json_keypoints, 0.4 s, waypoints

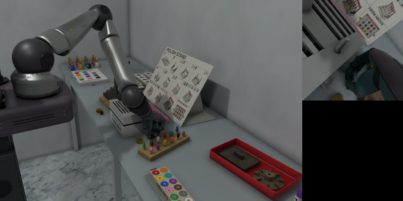R 461 -10 16, 0 0 -100, 96 28 0, 15, tips 15 31 124, 24 59 126, 6 61 125, -10 40 60, -21 40 55. Base. Camera -23 -860 599, 45 80 -40, 87 -49 1
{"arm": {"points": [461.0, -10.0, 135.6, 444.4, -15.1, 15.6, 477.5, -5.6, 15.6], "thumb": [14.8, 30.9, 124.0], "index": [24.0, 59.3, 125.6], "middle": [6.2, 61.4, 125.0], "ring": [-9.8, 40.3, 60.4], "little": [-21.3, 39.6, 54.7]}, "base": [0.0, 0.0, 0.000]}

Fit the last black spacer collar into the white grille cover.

{"arm": {"points": [460.9, -9.9, 167.2, 450.9, -13.1, 47.2, 470.8, -7.4, 47.1], "thumb": [16.4, 38.4, 122.0], "index": [23.3, 55.5, 124.4], "middle": [6.1, 58.2, 123.9], "ring": [-9.9, 41.4, 57.9], "little": [-21.5, 41.4, 51.6]}, "base": [-0.2, 0.1, 0.001]}
